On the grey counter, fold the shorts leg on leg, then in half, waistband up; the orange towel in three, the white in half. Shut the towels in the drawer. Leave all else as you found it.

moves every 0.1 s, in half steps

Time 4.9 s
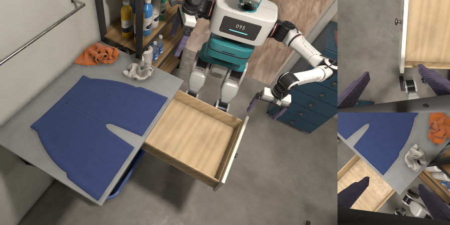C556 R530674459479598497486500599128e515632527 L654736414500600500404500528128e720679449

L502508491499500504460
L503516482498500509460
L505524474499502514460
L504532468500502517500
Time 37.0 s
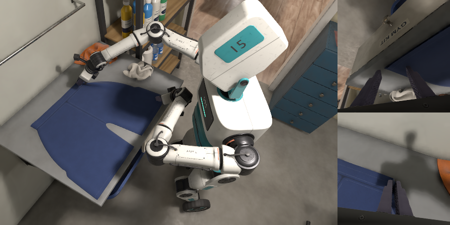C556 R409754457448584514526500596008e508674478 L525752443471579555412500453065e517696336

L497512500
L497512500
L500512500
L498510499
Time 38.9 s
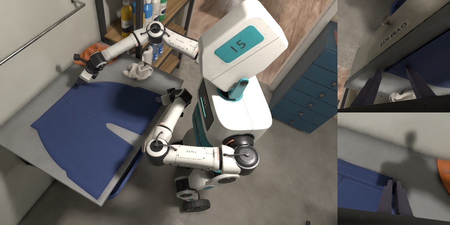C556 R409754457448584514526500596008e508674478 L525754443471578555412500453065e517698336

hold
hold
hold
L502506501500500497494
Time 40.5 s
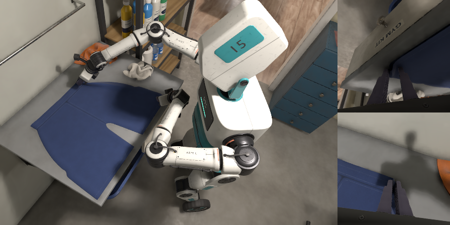C556 R409754457448584514526500596008e508674478 L522754442471578555411499454025e517697334

L494508495
L495508496498500499494
L495508496
L495508496498498499495
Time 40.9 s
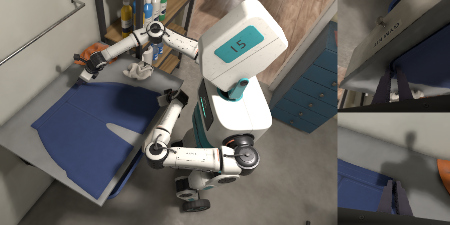C556 R409754457448584514526500596008e508674478 L521754442471578555411500454015e517697333

L492508497
L494508498498500499497
L494508495
L494508495
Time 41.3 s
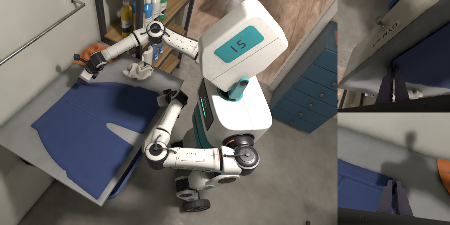C556 R409754457448584514526500596008e508674478 L520754441471578555412500453006e517697332

L492508497
L492510497
L492510497
hold
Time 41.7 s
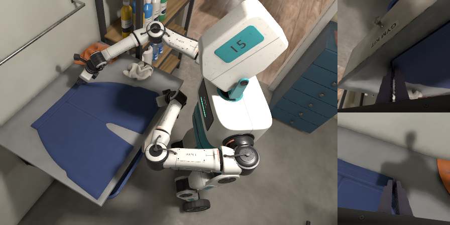C556 R409754457448584514526500596008e508674478 L519754441471578555411500454006e517697332

L495508496
hold
hold
L497510498
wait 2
R498498499 L495500496498498496500
R498494499497500500500 L495490496498496496500
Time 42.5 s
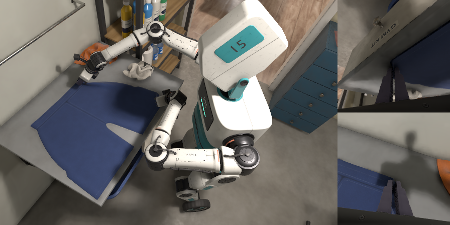C556 R409754457448584514526500596008e508674478 L519754440472579555412501453005e517697331

R497488498496500502500 L495476496498496496495
R498480496498500503500 L498464493499494494500
R496478495495502504500 L494458488498494493500
R495478494495502504500 L492456487499494492500
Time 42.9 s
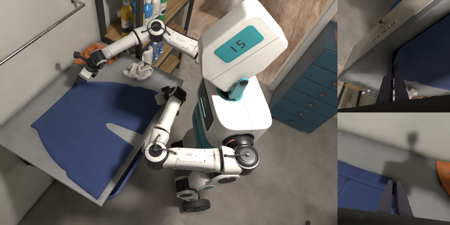C556 R408750456447584512527503596008e509672479 L518747439472580553414504449003e516693331

R496478492495500504500 L491456486499492492500
R494478491495500504500 L490458483499492492500
R494480491495502504500 L490460480499494492500
R494482488496502505500 L488462476498494493500
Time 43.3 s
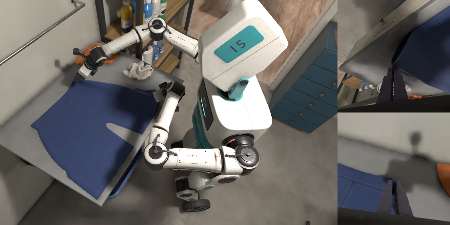C556 R407745454445583509527508596008e510671480 L515737435475582551417509445003e515688328

R492484487496502505500 L486464472498492493500
R491482486495500504500 L485464469499492492500
R490482483495500504500 L484466468500494493500
R490484483495502506500 L484468468500494493500
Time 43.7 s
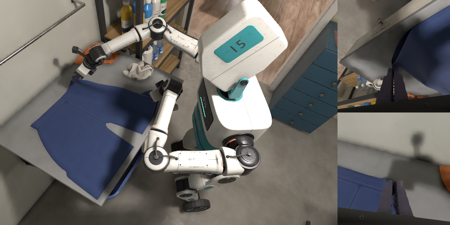C556 R406741451442581506528512595008e510670480 L512729428477584549421513441003e515685322

R492484484495502506500 L483468470499492492500
R492486484495500504500 L484470471499492492500
R492486484495500504500 L484472471499494492500
R491488486496502505500 L483472470499494492500
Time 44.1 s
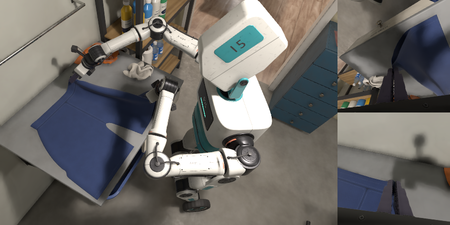C556 R404738447440580504528517594008e510669479 L509722421479586547425517436003e515682317

R491486486496502505500 L483472470498492493500
R492486487495500504500 L485472469498492493500
R494486485494500505500 L486470472499492492500
R492486487495502506500 L484470471500494493500
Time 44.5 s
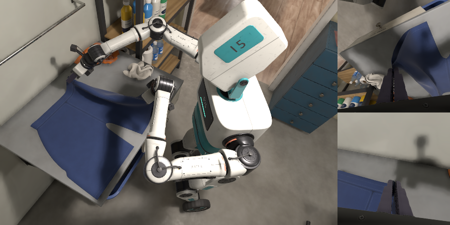C556 R402735444437578501528521593008e509669479 L505716415482587545430521432003e516679312

R492484487496502505500 L486470472500494493500
R492484484495500504500 L486468472499492492500
R492484484495500504500 L486468472499492492500
R492486487495502504500 L484468471498494493500
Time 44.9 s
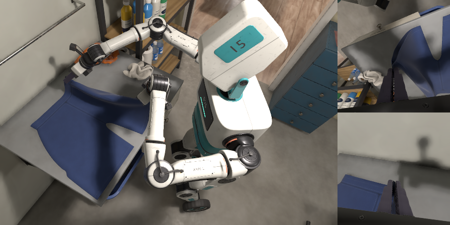C556 R401732441435576499528526592008e509668478 L502709408485588545435525428003e517676308

R492484484496502505500 L484470468498494493500
R492484484496502505500 L484468468499492492500
R492484484496500505500 L482468467500492493500
R490484483494500505500 L481468466500494493500
